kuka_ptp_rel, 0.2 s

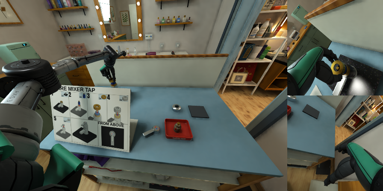R joints -4 29 24 146 37 -102 12, 381 -309 122, -1 -1 -100, 100 -1 -1, 96, tips 15 -12 123, 21 106 124, 4 106 125, -13 107 122, -28 104 102. L joints 108 59 -105 65 61 -82 83, 603 555 162, -1 -1 -100, -25 -97 1, 41, tips 14 -14 125, 24 -71 125, 6 -70 125, -11 -43 56, -22 -42 51. Torso joints 271. Base. Head 27 32. Camera 150 41 489, 69 38 -61, 45 -89 -5

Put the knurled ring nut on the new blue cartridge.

L: PTP_REL {A1 -0.99, A2 -0.02, A3 0.05, A4 -0.02, A5 -0.18, A6 0.75, A7 0.56}
L: GRIP(26.3)
